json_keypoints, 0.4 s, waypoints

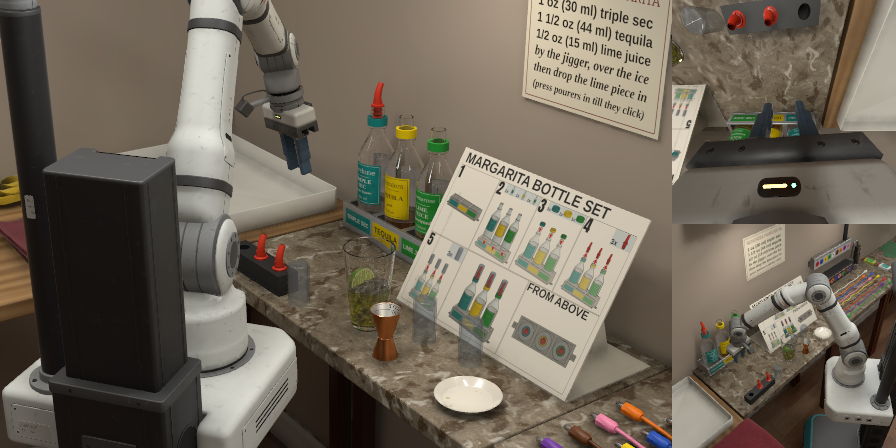R 591 39 198, 10 -14 -99, 57 82 -5, 32. Base. Camera -1195 -640 865, 88 30 -38, 32 -95 0
{"arm": {"points": [578.9, 55.2, 316.1, 576.2, 17.5, 199.2, 606.2, 60.4, 196.4]}, "base": [0.0, 0.0, 0.000]}

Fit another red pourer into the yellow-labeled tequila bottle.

{"arm": {"points": [492.9, 88.2, 249.2, 492.6, 54.4, 131.1, 524.2, 96.2, 130.7]}, "base": [0.0, -0.1, 0.000]}
